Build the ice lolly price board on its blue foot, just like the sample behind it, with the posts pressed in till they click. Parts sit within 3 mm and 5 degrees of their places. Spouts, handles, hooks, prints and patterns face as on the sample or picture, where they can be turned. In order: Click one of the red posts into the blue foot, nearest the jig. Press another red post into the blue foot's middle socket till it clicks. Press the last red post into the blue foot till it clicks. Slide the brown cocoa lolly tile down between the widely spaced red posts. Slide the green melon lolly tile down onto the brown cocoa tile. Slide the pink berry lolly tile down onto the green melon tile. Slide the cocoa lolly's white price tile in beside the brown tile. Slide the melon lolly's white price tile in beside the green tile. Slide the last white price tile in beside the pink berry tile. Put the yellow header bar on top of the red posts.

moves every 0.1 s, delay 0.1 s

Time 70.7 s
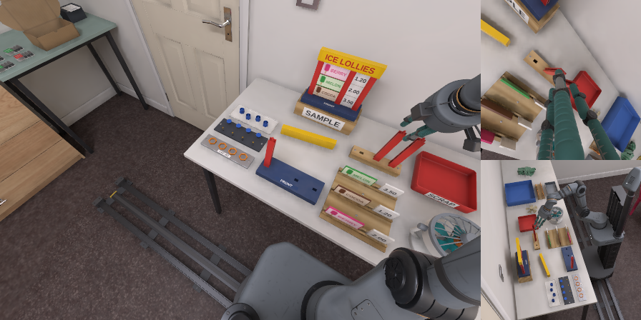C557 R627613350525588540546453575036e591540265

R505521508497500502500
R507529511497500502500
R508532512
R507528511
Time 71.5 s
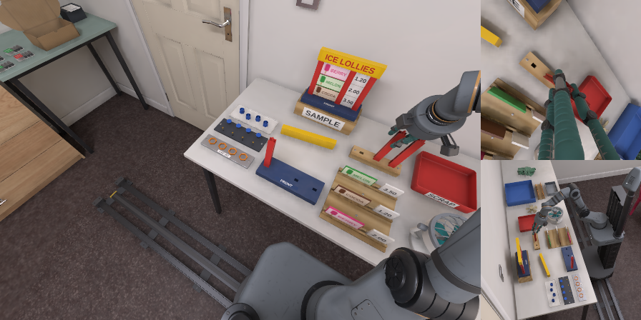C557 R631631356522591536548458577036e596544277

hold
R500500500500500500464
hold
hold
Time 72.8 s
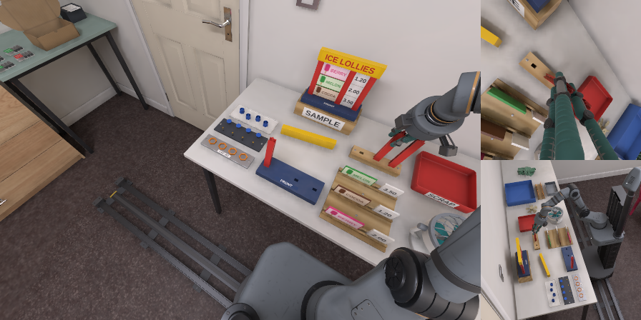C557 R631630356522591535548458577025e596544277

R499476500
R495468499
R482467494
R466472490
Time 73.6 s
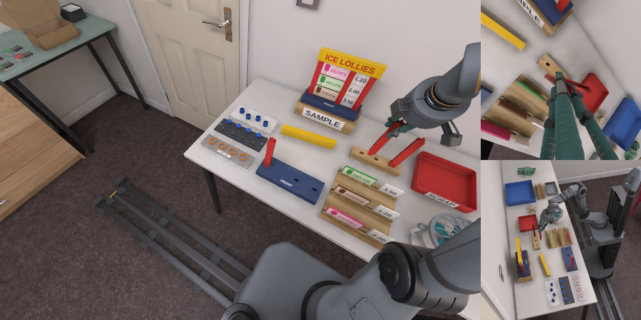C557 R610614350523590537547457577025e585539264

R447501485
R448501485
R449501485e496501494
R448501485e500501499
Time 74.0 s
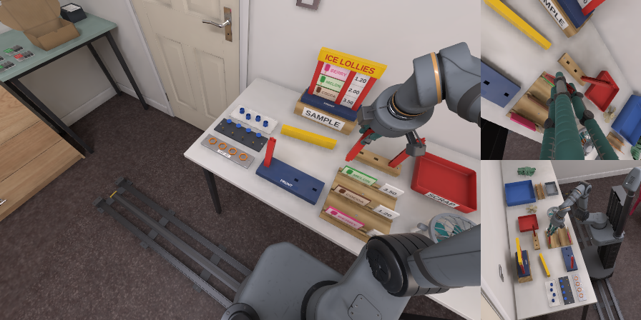C557 R588614344523590537547457577025e581539259

R449501485e501500504
R448501486e499499509
R448502486
R450504486
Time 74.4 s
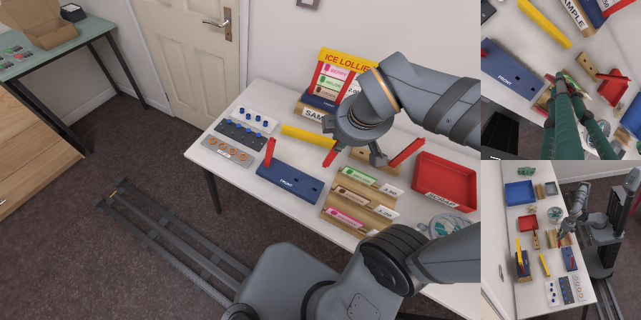C557 R566614337523590536547457577025e580539262

R459515489
R471524492
R485524495500500501500
R495517498
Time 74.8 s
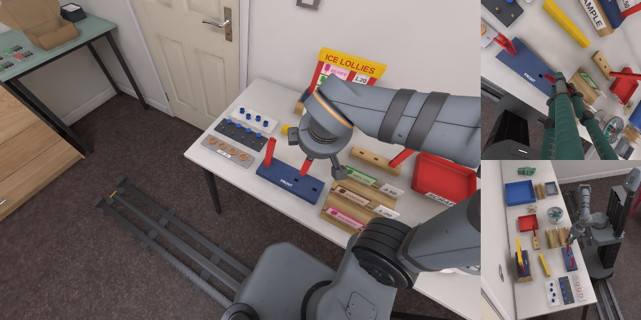C557 R550621333523590536548457577025e575539267

R499508499
hold
R500500500
hold
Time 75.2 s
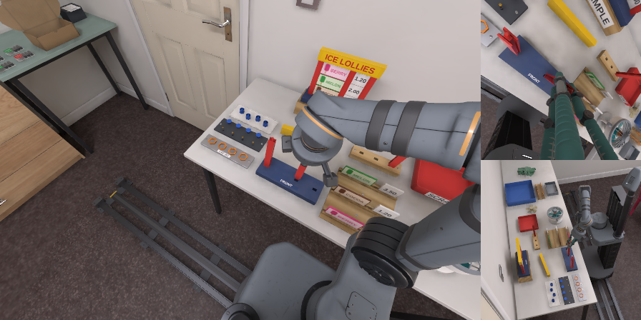C557 R550624333522591536548458577025e574539267

hold
R500501500
R500503500499500500500
R500504499
R500503500499500501500
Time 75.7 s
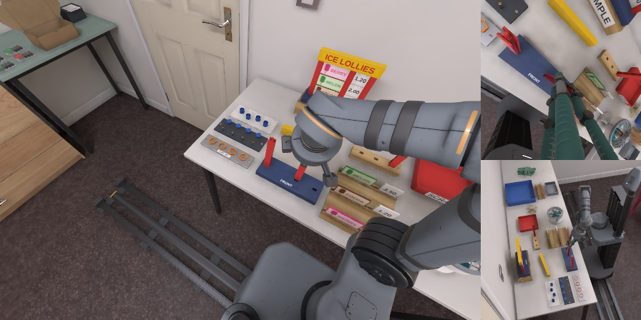C557 R550626332522591535548459577025e574539268

R500504500
R500505500
R500506500
R499506500
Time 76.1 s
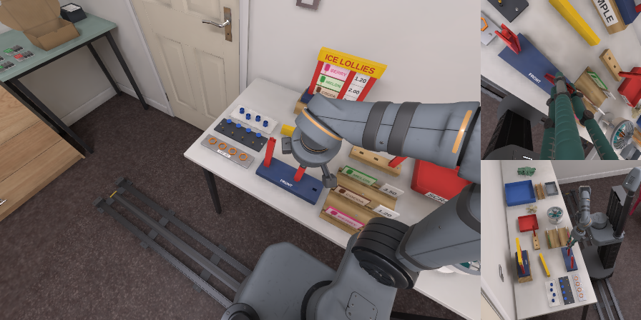C557 R550628333521591535548459577025e573539268

R500506500
R500505500
R500505500
R500506500
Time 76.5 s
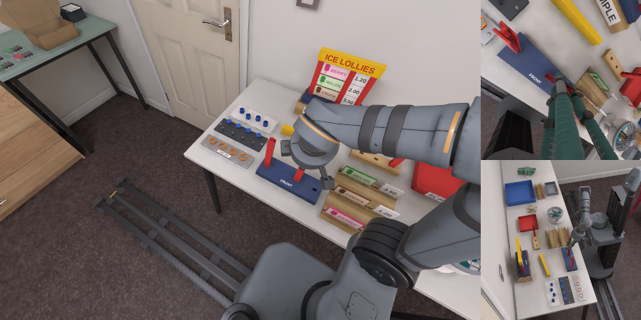C557 R550630333522591535548459577025e573539269

R500506500
R500505500
R500500500
hold
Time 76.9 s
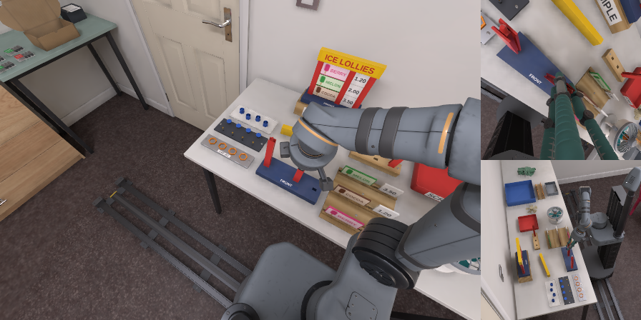C557 R550631332521591534549460578025e572539269

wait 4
R499498499
hold
hold
hold
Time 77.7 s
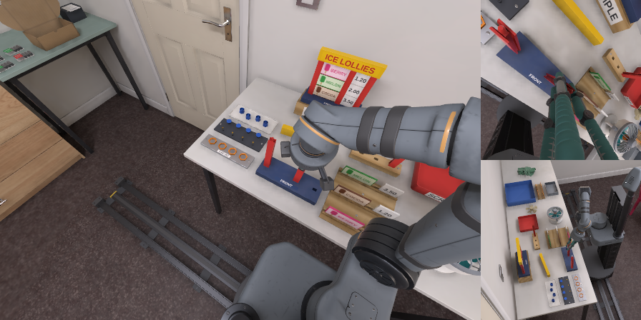C557 R550631333521591534549460578025e572539269

hold
R500500499500500500500
hold
hold
hold
R500500500
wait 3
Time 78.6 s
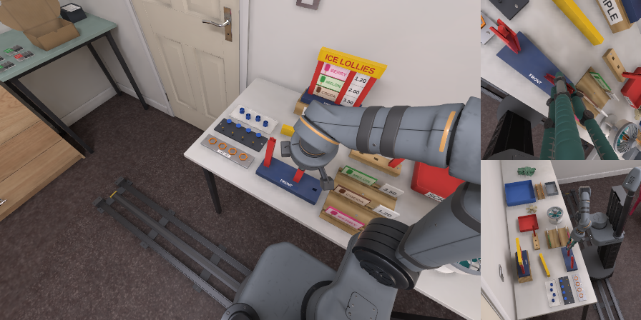C557 R550631333521592534549460578025e572539269

R500500500500500500511
hold
hold
hold
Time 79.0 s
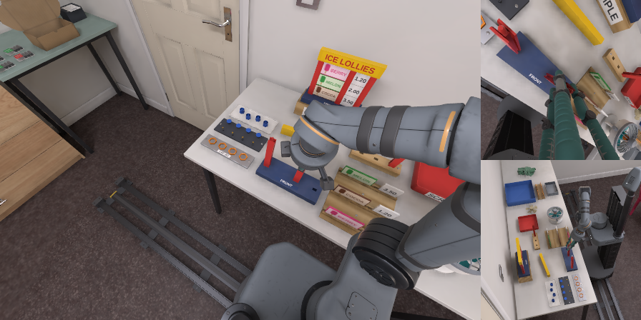C557 R550631333521592534549460578036e572539269

R500498500
R500492499
R499483499501500500500
R499470500
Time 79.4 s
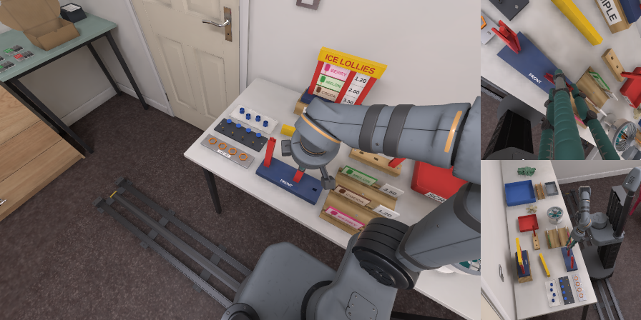C557 R550626332521591535549459577036e574539268

R502460500
R512456501500500499500
R524459503
R539476504501500499500
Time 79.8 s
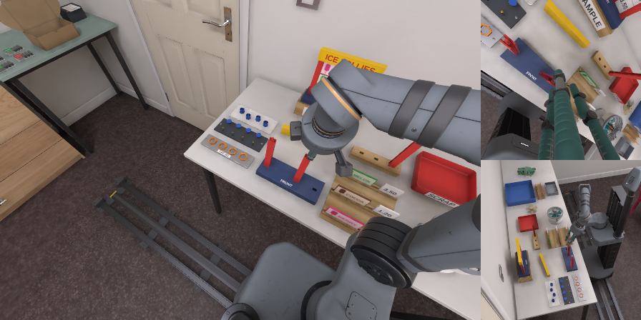C557 R554610333521591535548459577036e579539263

R550491506e519499482
R555500506501501498500
R556503505
R554504506502500499500
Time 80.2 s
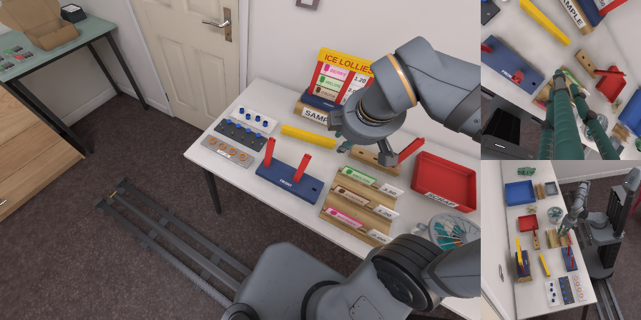C557 R577608336522591536548457577036e585539256

R554504506
R556503505
R556503506501500499500
R554504506
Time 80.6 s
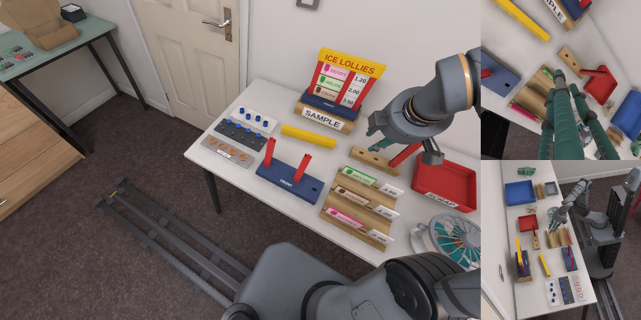C557 R600610338523590537548456576036e588539252

R555504506502500498500
R554503506
R553503505
R550503506501501499500
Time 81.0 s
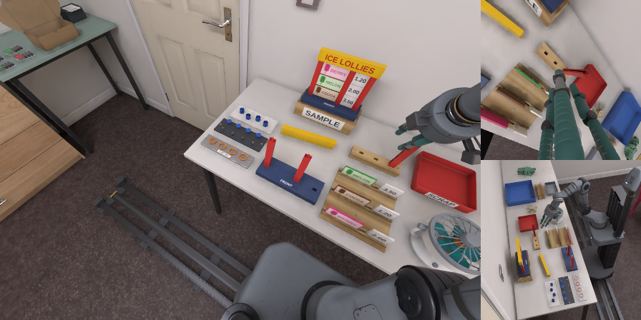C557 R626612341524589539547455576036e593540255

R543503505
R531502503501500499500
R518501502
R507500501501500499500
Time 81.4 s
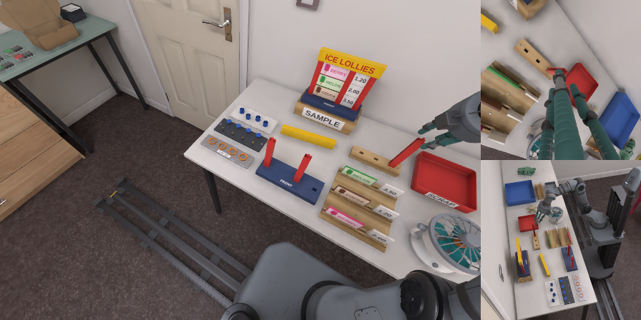C557 R638613342524589539547454575036e597541259

hold
hold
hold
R501505502499500500500
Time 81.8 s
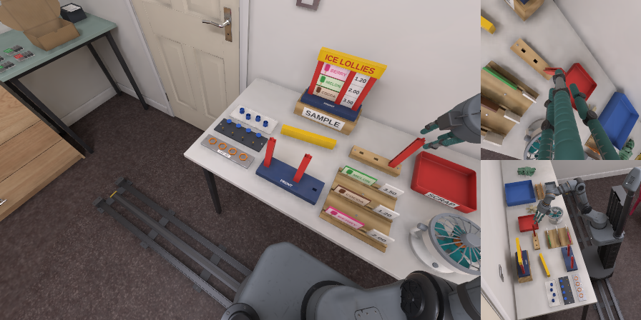C557 R638613342525588540547453575036e598541258

R503511504498500501500
R505521508497500502500
R507528511497500502500
R507531512
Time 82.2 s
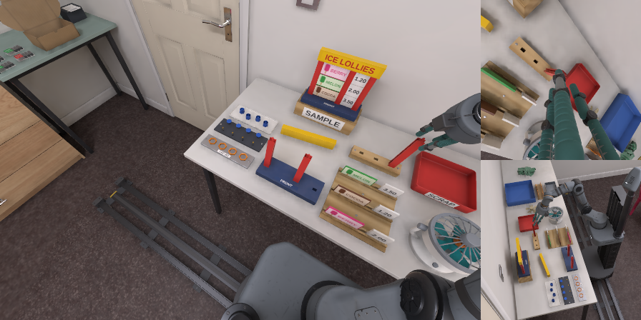C557 R641622346522591536548458577036e600543265

R507529512
R505521508
R503513505
R501506502
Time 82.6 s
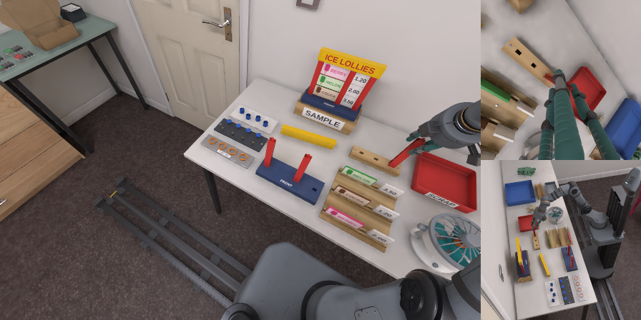C557 R643630349523591536548458577036e603546271

hold
hold
R500499500500500500464
hold
hold
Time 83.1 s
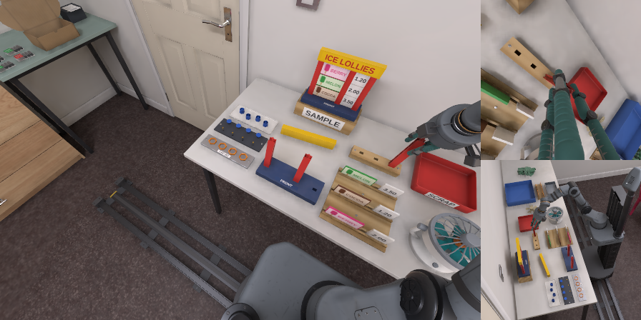C557 R643631349523591536548457577032e603546271

R500501500
hold
hold
hold
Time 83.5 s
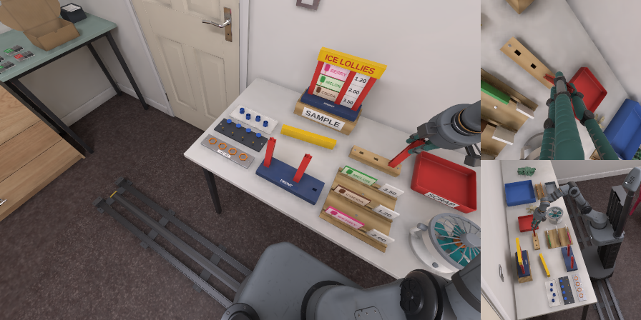C557 R643631349523591536548458577025e603546271

hold
hold
hold
R500495501
R500488501
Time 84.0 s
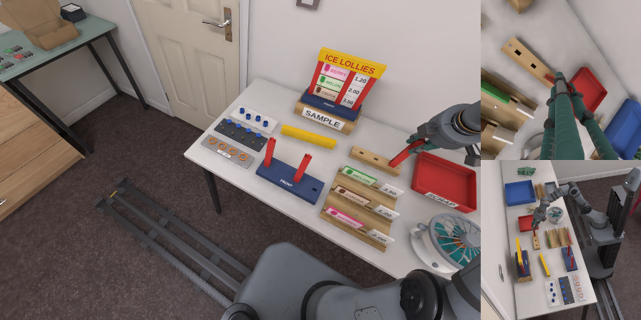C557 R643631349522591536548458577025e603546271

R499476500
R496469499
R483467494
R469472490
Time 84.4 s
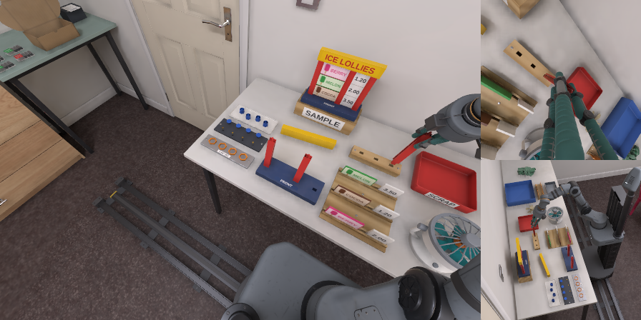C557 R641620349523590536548457577025e600544267

R457483486
R452494484
R450500484
R449501484
